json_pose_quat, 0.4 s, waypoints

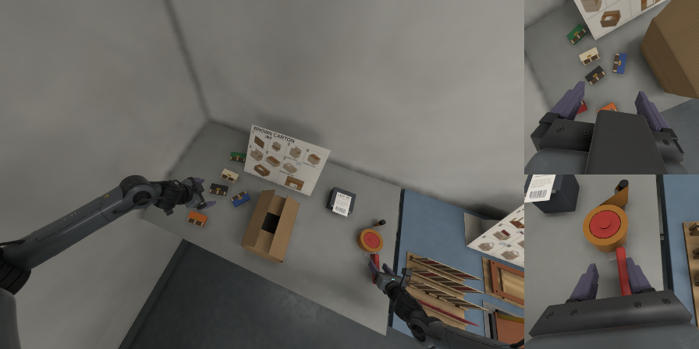R 242 -521 86, 64 -11 -76, -20 -98 -3, 50. L 506 227 313, 38 -30 -88, -84 -51 -19, 94. Base. Head 0 63. Camera 223 0 1033, 45 0 -89, 0 -100 0
{"right": {"position": [0.242, -0.521, 0.086], "rotation": [0.022, 0.932, -0.099, 0.347], "gripper": 0.050}, "left": {"position": [0.506, 0.227, 0.313], "rotation": [0.031, 0.833, -0.495, 0.248], "gripper": 0.094}, "base": [0.000, 0.000, 0.000], "head": [-0.001, 1.101]}

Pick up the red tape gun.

{"right": {"position": [0.227, -0.541, 0.081], "rotation": [0.038, 0.941, -0.109, 0.317]}, "left": {"position": [0.506, 0.226, 0.312]}, "base": [0.000, 0.000, 0.001]}
